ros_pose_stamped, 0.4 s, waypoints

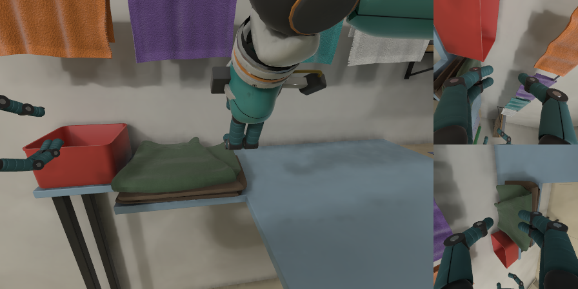R 518 -90 985, 79 -2 -61, -61 1 -79, 42, tips 0 -30 145, 12 29 146, -12 29 146. L 585 244 963, 93 -38 -5, 11 16 98, 42, tips 0 30 145, 12 -29 146, -12 -29 147. Base. Head -8 23. Camera 200 -14 1077, 91 -14 -39, -15 -99 0
right_pose: {position: {x: 0.5182, y: -0.0897, z: 0.9846}, orientation: {x: -0.627, y: 0.642, z: -0.315, w: 0.309}}
right_gripper: {position: 0.0421}
right_thumb: {thumb_x: 0.0000, thumb_y: -0.0300, thumb_z: 0.1451}
right_index: {index_x: 0.0115, index_y: 0.0291, index_z: 0.1464}
right_middle: {middle_x: -0.0115, middle_y: 0.0292, middle_z: 0.1464}
left_pose: {position: {x: 0.5854, y: 0.2443, z: 0.9626}, orientation: {x: 0.559, y: 0.458, z: 0.331, w: 0.607}}
left_gripper: {position: 0.0424}
left_thumb: {thumb_x: 0.0000, thumb_y: 0.0303, thumb_z: 0.1451}
left_index: {index_x: 0.0115, index_y: -0.0292, index_z: 0.1464}
left_middle: {middle_x: -0.0115, middle_y: -0.0292, middle_z: 0.1465}
base: {forward: 0.0000, left: 0.0000, turn_left: 0.000}
head: {pan: -0.148, tilt: 0.398}

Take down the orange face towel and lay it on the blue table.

right_pose: {position: {x: 0.5181, y: -0.0896, z: 0.9845}, orientation: {x: -0.627, y: 0.642, z: -0.315, w: 0.309}}
right_thumb: {thumb_x: 0.0000, thumb_y: -0.0298, thumb_z: 0.1450}
right_index: {index_x: 0.0115, index_y: 0.0288, index_z: 0.1463}
right_middle: {middle_x: -0.0115, middle_y: 0.0297, middle_z: 0.1467}
left_pose: {position: {x: 0.5923, y: 0.3594, z: 0.9356}, orientation: {x: 0.521, y: 0.521, z: 0.470, w: 0.485}}
left_gripper: {position: 0.0422}
left_thumb: {thumb_x: 0.0000, thumb_y: 0.0309, thumb_z: 0.1452}
left_index: {index_x: 0.0115, index_y: -0.0287, index_z: 0.1466}
left_middle: {middle_x: -0.0115, middle_y: -0.0288, middle_z: 0.1467}
base: {forward: 0.0000, left: -0.0002, turn_left: 0.000}
